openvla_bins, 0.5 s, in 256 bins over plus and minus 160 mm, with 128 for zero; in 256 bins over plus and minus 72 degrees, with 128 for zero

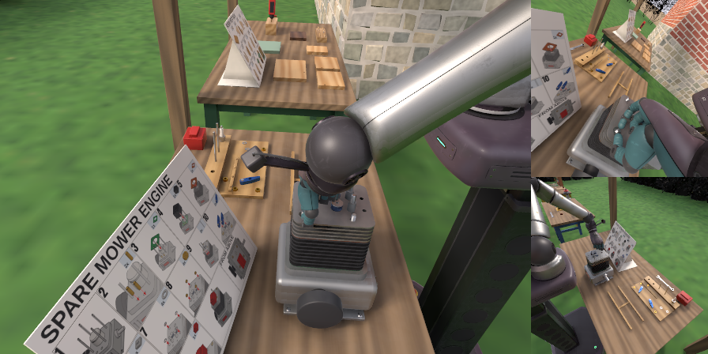R 72 70 616, -3 81 59, 8 -58 81, 3, tips 18 34 107, 19 58 108, 6 45 63, -10 42 56, -22 42 51. Base. Camera 628, 3 -81 -59

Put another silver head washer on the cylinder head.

128 128 128 128 128 128 22 128 119 130 128 136 130 128 128 128 128 128 128 128 128 128 128 128 128
